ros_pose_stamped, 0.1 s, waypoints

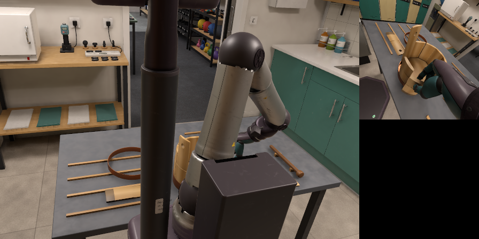R 289 -200 132, -14 19 -97, 80 59 0, 1, tips 15 35 124, 16 58 125, 6 44 69, -10 40 61, -21 39 55. Base. Camera -422 251 729, 83 -30 -47, -31 -95 7
pose: {position: {x: 0.2892, y: -0.2004, z: 0.1320}, orientation: {x: -0.447, y: -0.886, z: -0.055, w: 0.109}}
gripper: {position: 0.0011}
thumb: {thumb_x: 0.0150, thumb_y: 0.0346, thumb_z: 0.1241}
index: {index_x: 0.0158, index_y: 0.0578, index_z: 0.1255}
middle: {middle_x: 0.0065, middle_y: 0.0437, middle_z: 0.0693}
ring: {ring_x: -0.0096, ring_y: 0.0403, ring_z: 0.0611}
little: {little_x: -0.0211, little_y: 0.0390, little_z: 0.0550}
base: {forward: 0.0000, left: 0.0000, turn_left: 0.000}

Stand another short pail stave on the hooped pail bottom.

pose: {position: {x: 0.2892, y: -0.2004, z: 0.1400}, orientation: {x: -0.452, y: -0.884, z: -0.059, w: 0.106}}
gripper: {position: 0.0000}
thumb: {thumb_x: 0.0161, thumb_y: 0.0420, thumb_z: 0.1220}
index: {index_x: 0.0168, index_y: 0.0508, index_z: 0.1233}
middle: {middle_x: 0.0065, middle_y: 0.0437, middle_z: 0.0663}
ring: {ring_x: -0.0096, ring_y: 0.0413, ring_z: 0.0591}
little: {little_x: -0.0211, little_y: 0.0400, little_z: 0.0530}
base: {forward: -0.0001, left: -0.0004, turn_left: 0.000}
